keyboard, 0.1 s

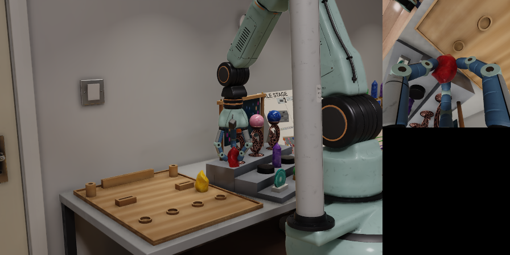R 123 322 1258, 0 100 0, -80 0 60, 33, tips 0 -24 146, 22 13 146, -22 12 146. Base. Camera 469, 0 18 98, 100 2 0

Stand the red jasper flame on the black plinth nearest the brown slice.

> d15 r7 w15 e1 x14
